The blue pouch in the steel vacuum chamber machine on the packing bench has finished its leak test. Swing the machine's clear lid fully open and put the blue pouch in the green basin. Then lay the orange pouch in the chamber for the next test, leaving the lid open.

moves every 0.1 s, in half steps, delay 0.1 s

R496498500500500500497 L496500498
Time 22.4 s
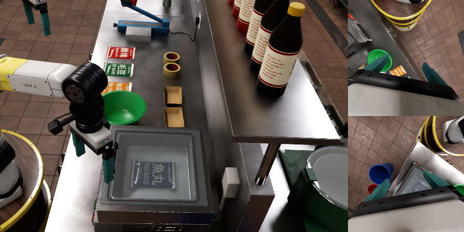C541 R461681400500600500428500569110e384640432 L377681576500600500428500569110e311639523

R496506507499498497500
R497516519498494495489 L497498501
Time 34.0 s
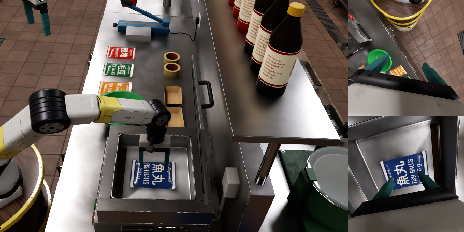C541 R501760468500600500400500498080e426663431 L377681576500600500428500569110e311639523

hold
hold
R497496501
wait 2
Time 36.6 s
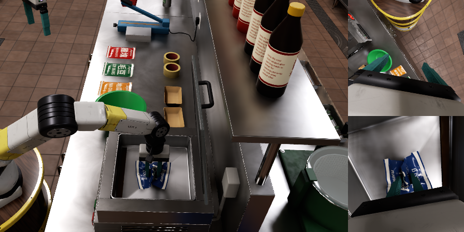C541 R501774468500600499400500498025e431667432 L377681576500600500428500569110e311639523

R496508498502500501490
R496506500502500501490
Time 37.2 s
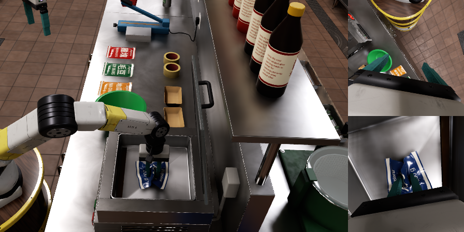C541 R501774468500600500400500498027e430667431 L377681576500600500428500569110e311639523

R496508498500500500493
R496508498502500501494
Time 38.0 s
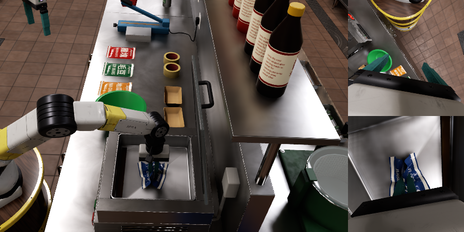C541 R501774468501600500400501497008e430667431 L377681576500600500428500569110e311639523

hold
hold
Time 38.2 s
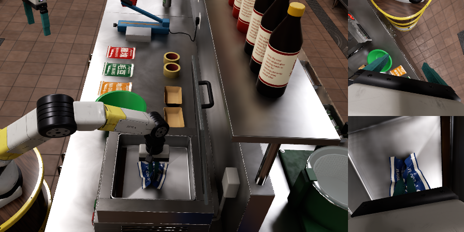C541 R501774468501600500400501497008e430667431 L377681576500600500428500569110e311639523

hold
R496496500
R496482500
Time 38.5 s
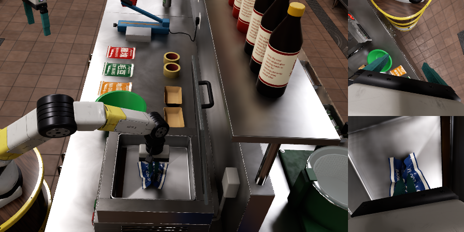C541 R501774468501600500400501498008e430667431 L377681576500600500428500569110e311639523

R495466502
R494454504
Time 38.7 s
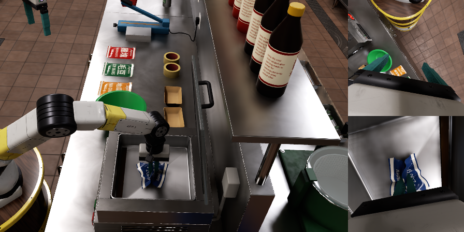C541 R501773468500600500400500498007e430666431 L377681576500600500428500569110e311639523

R494436508
R492422512e480482503
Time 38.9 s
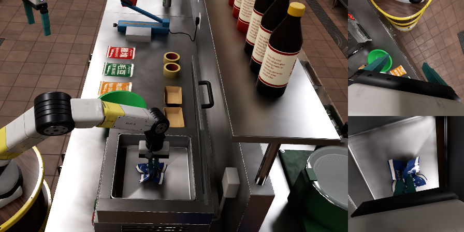C541 R500768468500600500400500498007e428665432 L377681576500600500428500569110e311639523

R490410515
R490406515
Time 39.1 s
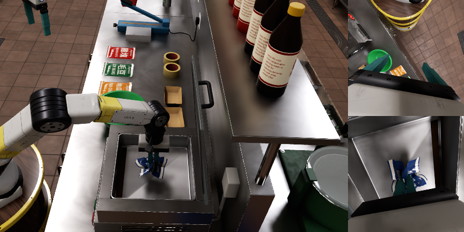C541 R500760470500600500400500497007e425662432 L377681576500600500428500569110e311639523

R492412516
R491424513
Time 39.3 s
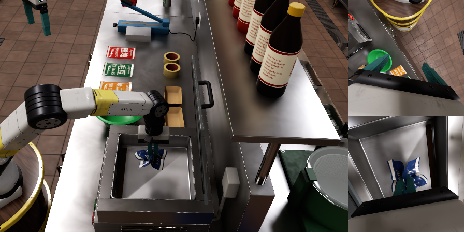C541 R499748472500600500400500498007e421658434 L377681576500600500428500569110e311639523

R493442510
R495460506
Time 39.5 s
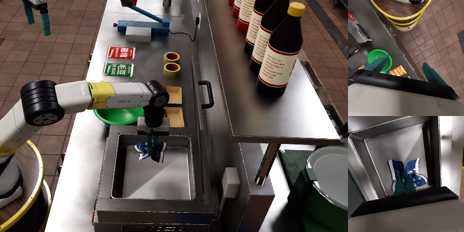C541 R498742473500600500400500498007e420658434 L377681576500600500428500569110e311639523

R496480503
hold
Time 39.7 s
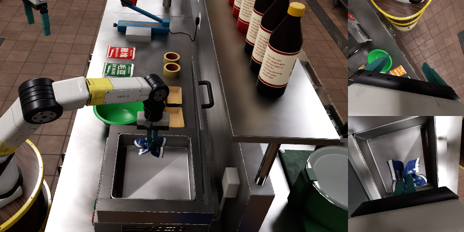C541 R498737474500600500400500498007e419657435 L377681576500600500428500569110e311639523

hold
hold
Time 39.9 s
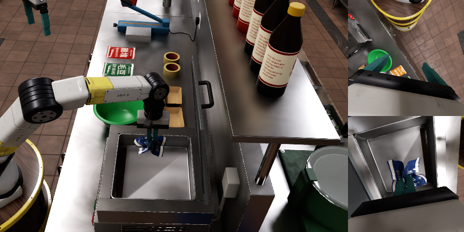C541 R498737474500600500400500498007e419657435 L377681576500600500428500569110e311639523

hold
hold
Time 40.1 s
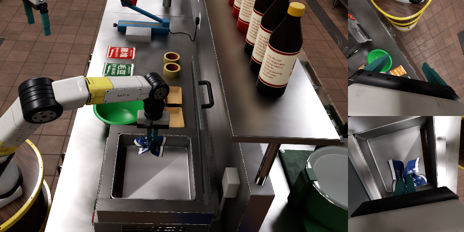C541 R498737474500600500400500498007e419657435 L377681576500600500428500569110e311639523

R496498498
hold
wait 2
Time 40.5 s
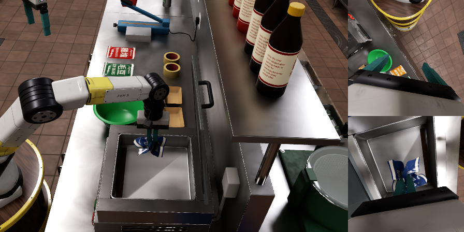C541 R498737474500600500400500498007e419657435 L377681576500600500428500569110e311639523

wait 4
R490498515 L501506503500506500500
R481498533 L507514508500512500500
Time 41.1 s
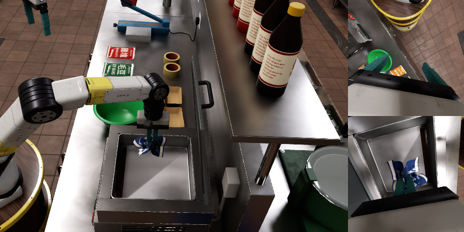C541 R498737474500600500400500498007e419657435 L377681576500600500428500570110e311639523

R471498557 L514526516501520503500
R463498578 L519534523503528504496
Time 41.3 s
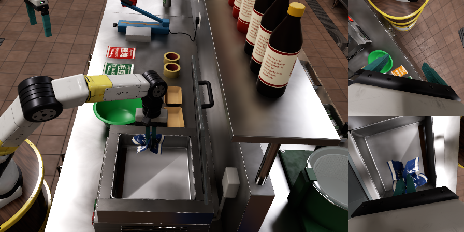C541 R496737479500600500400500498007e419656436 L378683577499600500432500574110e311639524

R456498590 L525542526503534504500
R454500595e509504531 L527544527501536503494
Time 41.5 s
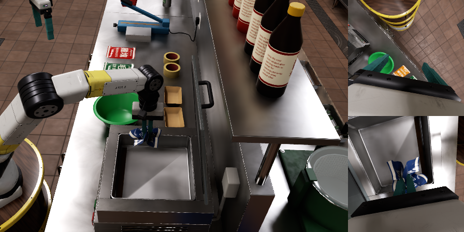C541 R491738490500600500400500498007e418655441 L382689580497600501444497583106e316640527

R452500599 L528544528501536503500
R452500599502500501500 L528544528504536502500
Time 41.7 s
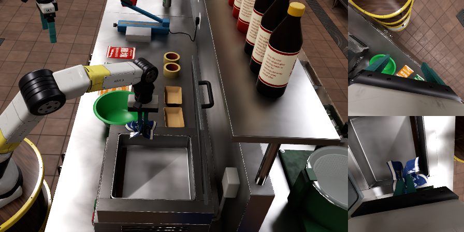C541 R487738499500600500400500498007e419656443 L384693583496600501453497588104e317641528

R453498597 L528544528504536502500
R453498597 L528542528503536504496
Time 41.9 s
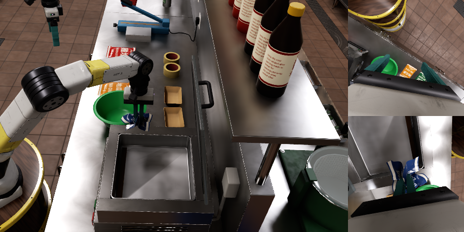C541 R482738509500600500400500498007e420656447 L388698586496600503466496594104e320642530

R454500598 L531542527501534503500
R455500598 L529544526501534503500
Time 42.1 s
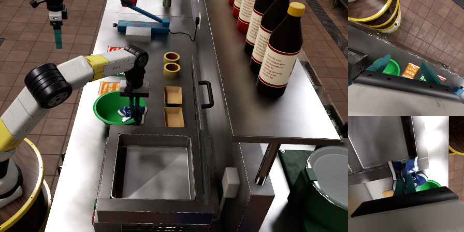C541 R477738520500600500400500497007e421657452 L392702589495600504479495598100e324644533

R454500598 L528544528504536502500
R453498597 L528544528504536502496
